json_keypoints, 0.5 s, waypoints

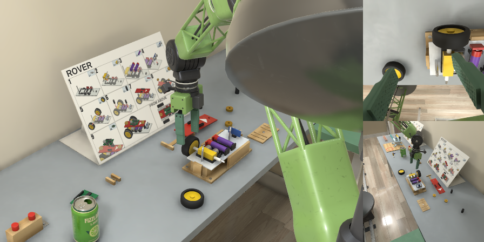R 835 38 928, -17 -2 -99, 68 -73 -10, 81. Base. Camera -384 533 1794, 79 -31 -53, -34 -94 4
{"arm": {"points": [855.2, 40.2, 1046.3, 801.1, 74.9, 933.0, 869.6, 1.1, 922.9]}, "base": [0.0, 0.0, 0.000]}

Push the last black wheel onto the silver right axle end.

{"arm": {"points": [705.1, -16.2, 1024.3, 689.3, 62.6, 921.8, 771.7, 4.3, 914.2]}, "base": [-0.1, 0.0, 0.000]}
